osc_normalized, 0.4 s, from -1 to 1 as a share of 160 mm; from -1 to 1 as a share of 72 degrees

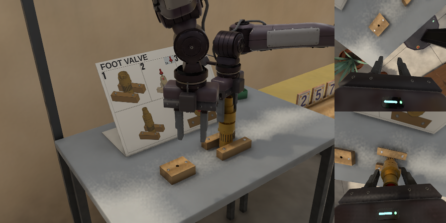R 402 -70 120, 0 0 -100, -14 -99 0, 62. L 383 192 188, 0 0 -100, -96 -27 0, 40. Base. Camera 92 746 552, 48 -76 -44, -86 -52 -5

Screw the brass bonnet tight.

[0.000, -0.002, -0.002, -0.001, 0.001, 0.442, 0.60, 0.000, 0.000, 0.000, 0.000, 0.000, 0.000, 0.26, 0.000, 0.000, 0.000]
